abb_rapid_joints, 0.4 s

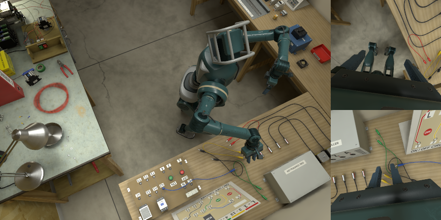R joints 15 126 -19 121 -87 61 -110, 377 -492 190, 32 -33 -89, -70 -71 1, 26. L joints 111 13 -79 99 -67 102 -90, 355 -13 248, 0 0 -100, 0 -100 0, 110. Torso joints 322. Base. Camera -4 -917 1532, -13 37 -92, 94 34 1
T_ROB_R: MoveAbsJ [15.3,126.1,-18.7,120.7,-86.6,61.4,-109.5], vmax, fine, tool0;
T_ROB_R: g_MoveTo 25.8;
T_ROB_L: MoveAbsJ [110.6,12.7,-78.7,98.7,-67.2,101.8,-89.6], vmax, fine, tool0;
T_ROB_L: g_MoveTo 110.0;
Set_torso [321.6];
Set_base [0.0,0.0,0.0];

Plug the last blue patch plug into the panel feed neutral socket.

T_ROB_R: MoveAbsJ [15.1,126.1,-18.6,120.6,-86.6,61.4,-109.5], vmax, fine, tool0;
T_ROB_L: MoveAbsJ [110.6,12.7,-78.8,98.6,-67.2,101.8,-89.7], vmax, fine, tool0;
Set_base [-82.8,-22.5,0.0];
